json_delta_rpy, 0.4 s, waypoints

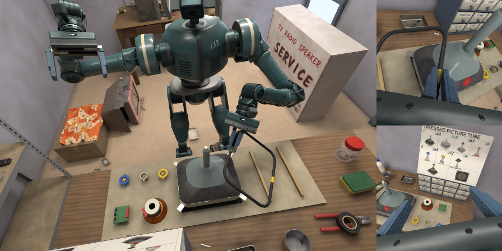R 356 -364 481, 88 13 -45, 30 -90 31, 110. L 480 45 176, 63 -48 -61, -53 -84 12, 9. Base. Camera 841 -110 760, -65 2 -76, 14 99 -9

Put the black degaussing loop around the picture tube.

{"right": {"position": {"x": -0.1, "y": 0.0, "z": 0.0}}, "left": {"position": {"x": -0.6, "y": -4.1, "z": 159.0}, "rotation": {"roll": 11.3, "pitch": -7.0, "yaw": -22.7}, "grip": 0.00}, "base": {"forward": 0.0, "left": 0.1, "turn_left": 0.0}}
